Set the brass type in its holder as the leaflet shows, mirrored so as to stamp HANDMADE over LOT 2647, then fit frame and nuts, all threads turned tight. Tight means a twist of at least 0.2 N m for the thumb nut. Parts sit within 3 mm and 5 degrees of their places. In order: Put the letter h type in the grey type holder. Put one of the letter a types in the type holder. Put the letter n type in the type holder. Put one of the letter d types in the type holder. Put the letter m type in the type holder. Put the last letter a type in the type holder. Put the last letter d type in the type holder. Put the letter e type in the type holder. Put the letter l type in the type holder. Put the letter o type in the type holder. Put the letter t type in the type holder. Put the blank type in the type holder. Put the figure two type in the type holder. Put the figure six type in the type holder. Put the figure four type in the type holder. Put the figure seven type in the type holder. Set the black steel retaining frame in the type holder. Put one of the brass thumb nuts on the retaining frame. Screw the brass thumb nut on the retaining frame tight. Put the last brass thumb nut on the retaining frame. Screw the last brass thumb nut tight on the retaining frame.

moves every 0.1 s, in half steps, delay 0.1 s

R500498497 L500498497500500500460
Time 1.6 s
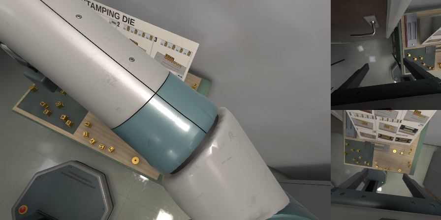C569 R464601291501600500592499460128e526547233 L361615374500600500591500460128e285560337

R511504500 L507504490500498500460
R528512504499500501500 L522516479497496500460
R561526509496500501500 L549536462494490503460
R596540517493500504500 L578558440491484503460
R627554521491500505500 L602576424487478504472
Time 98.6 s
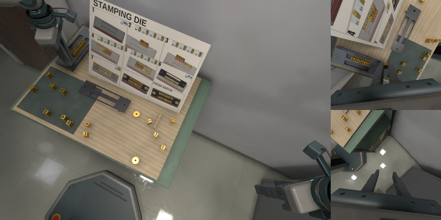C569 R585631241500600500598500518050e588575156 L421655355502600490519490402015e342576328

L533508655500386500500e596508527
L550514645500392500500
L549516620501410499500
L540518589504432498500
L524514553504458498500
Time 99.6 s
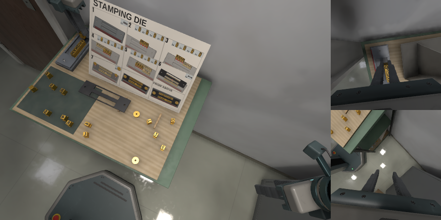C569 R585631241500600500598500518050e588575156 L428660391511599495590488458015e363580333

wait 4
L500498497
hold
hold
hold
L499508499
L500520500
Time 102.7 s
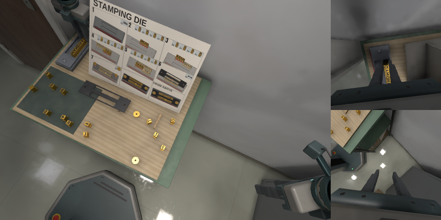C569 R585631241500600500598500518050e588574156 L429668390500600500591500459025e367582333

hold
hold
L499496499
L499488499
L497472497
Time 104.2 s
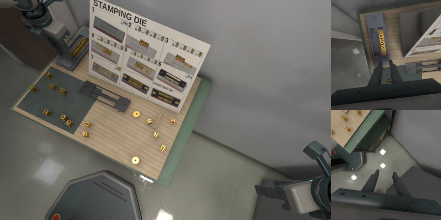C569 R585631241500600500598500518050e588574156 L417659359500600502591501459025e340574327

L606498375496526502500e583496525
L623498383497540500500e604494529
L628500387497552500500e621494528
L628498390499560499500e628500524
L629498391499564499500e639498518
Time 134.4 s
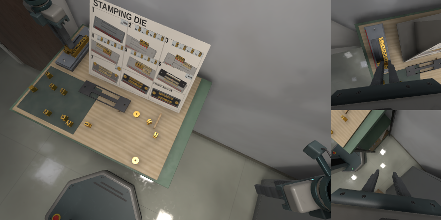C569 R585631241500600500598500518050e588574156 L416658375511599494589488455015e343572328

L480508525
L492502509
hold
hold
hold
hold
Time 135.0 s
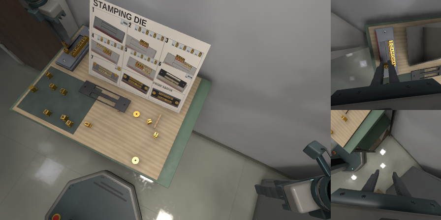C569 R585631241500600500598500518050e588574156 L414660379511599495590488458015e343573328

hold
hold
L500498497
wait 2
L500508500e509504503
L501520501e513506504
L501528501
L500530500
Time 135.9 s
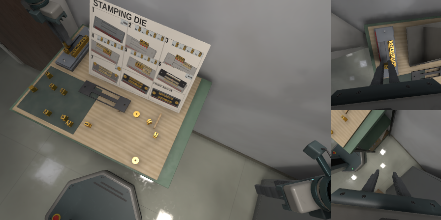C569 R585631241500600500598500518050e588574156 L414661379510599495590488458015e343573328

L500524500
L499518499
L497510500
L496504499
L494500500
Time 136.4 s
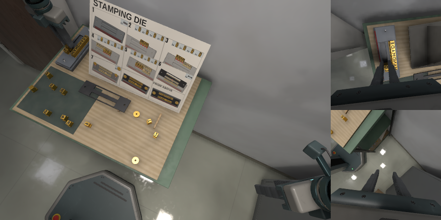C569 R585631241500600500598500518050e588574156 L414666379510599495590488458015e344576329

L494500500
L496502499503500506500
L499504499505500513500
L500506497508500518500
L501506496509500517500
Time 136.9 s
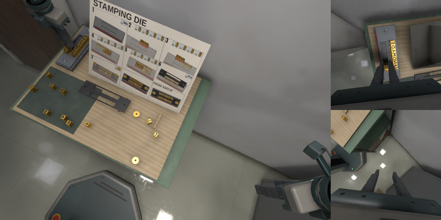C569 R585631241500600500598500518050e588574156 L414667379507600497590492458015e345576329

L498506493507500512500
L497504489
hold
L497502494
hold
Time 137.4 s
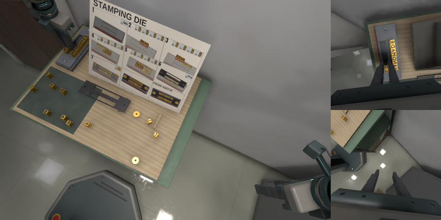C569 R585631241500600500598500518050e588574156 L414668378500600501591500458015e348574330

L498500496497500500500
hold
hold
hold
L498500496500500500510
L498498496500500500506
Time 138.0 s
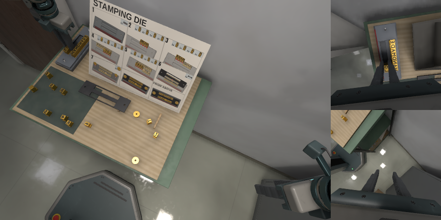C569 R585631241500600500598500518050e588574156 L414668378500600500591500458015e348574330

hold
hold
hold
hold
L499494499
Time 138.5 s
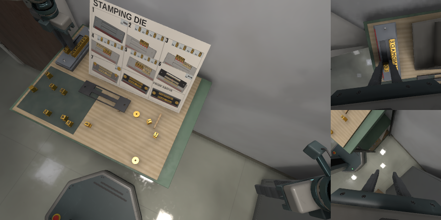C569 R585631241500600500598500518050e588574156 L414668378500600500591500458021e348574330

L499480499
L500466494500502500504e501480499
L509460481500512500500
L521462460500526500500
L544470426500548500500
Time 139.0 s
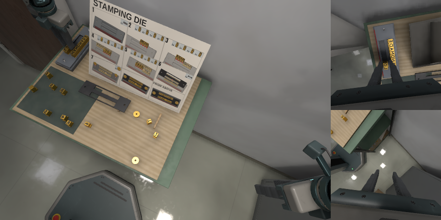C569 R585631241500600500598500518050e588574156 L415664377500600500589500455025e347572329

L564474393500568500500
L581480370500584500500e526482505
L593486360500594500500e544480508
L604490362500598500500
L614494366497600500500
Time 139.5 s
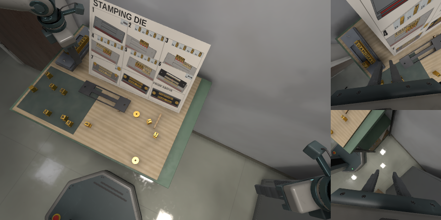C569 R585631241500600500598500518050e588574156 L431659352500600501551501414025e352567330

L625496376497600500500e610498518
L632498382497600500500e626496514
L638498388499600499500
L641498391499600499500
L639498392499600499500
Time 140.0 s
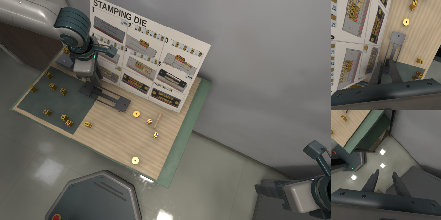C569 R586631241500600500598500518050e588574156 L455659332500600500492500400025e371566333

L639498392499600499500e652506486
L639504392501600499500
L641506393500598497500
L638514396500596497500
L631522401500592497500e643532456
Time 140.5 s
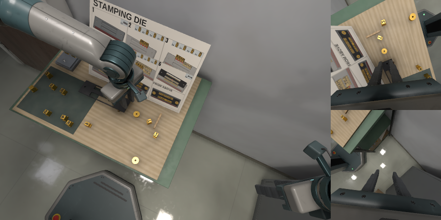C569 R586631241500600500598500518050e588574156 L483660311499600500430500428025e401568330

L608530417500578497500e624530455
L581534436501558499500e594528462
L547526462501536499500e556524475
hold
L507504493
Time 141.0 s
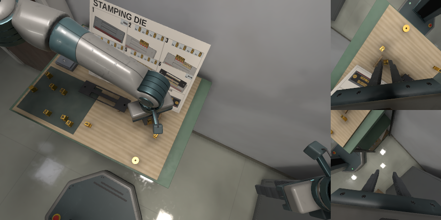C569 R586631241500600500598500518050e588574156 L502665297499600500406500465025e423573322

L500500497
hold
hold
hold
hold
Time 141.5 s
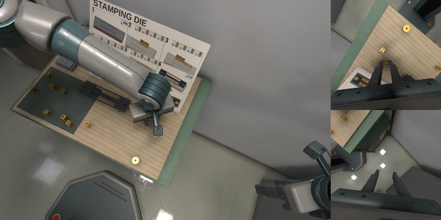C569 R586631241500600500598500518050e588574156 L502666297500600500406500467025e424574322

hold
L494498500
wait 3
L497498500
hold
hold
L494508500500498500500
L493518499
